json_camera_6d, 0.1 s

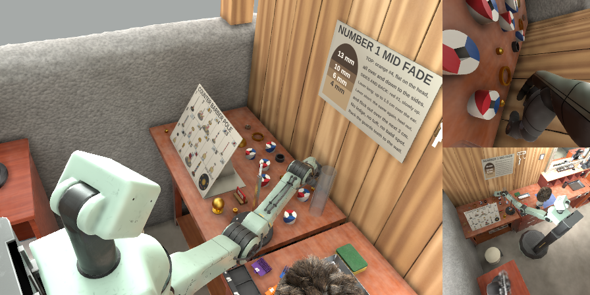R 393 140 1471, 65 54 54, -9 -64 76, 17, tips 22 31 129, 23 82 130, 8 53 89, -13 48 80. Base. Camera 1836, 5 -77 -64
{"arm": {"position": [0.393, 0.140, 1.471], "rotation": [-0.752, 0.546, 0.369, -0.094, -0.643, 0.760], "gripper": 0.017, "thumb": [0.022, 0.031, 0.129], "index": [0.023, 0.082, 0.130], "middle": [0.008, 0.053, 0.089], "ring": [-0.013, 0.048, 0.080]}, "base": [0.000, 0.000, 0.000]}

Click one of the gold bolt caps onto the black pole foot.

{"arm": {"position": [0.393, 0.143, 1.474], "rotation": [-0.752, 0.546, 0.370, -0.094, -0.644, 0.759], "gripper": 0.017, "thumb": [0.022, 0.031, 0.129], "index": [0.023, 0.082, 0.130], "middle": [0.008, 0.053, 0.089], "ring": [-0.013, 0.048, 0.080]}, "base": [0.000, 0.000, 0.000]}
